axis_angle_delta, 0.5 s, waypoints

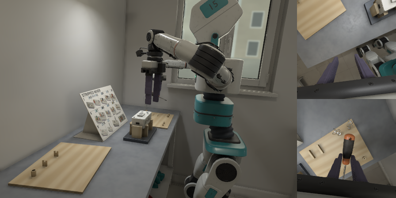R 435 -487 193, 4 -2 -100, -66 -75 -1, 28. L 323 317 308, 0 -1 -100, -31 -95 1, 55. Base. Camera 167 1175 486, 19 -96 -20, -98 -21 6

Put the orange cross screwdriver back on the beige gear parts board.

right position: -0.1 -0.5 -1.6; rotation: 0.07 -0.01 -1.00 46.2; gripper: 0.0
left position: 0.0 0.0 0.0
base: 0.0 0.0 0.0
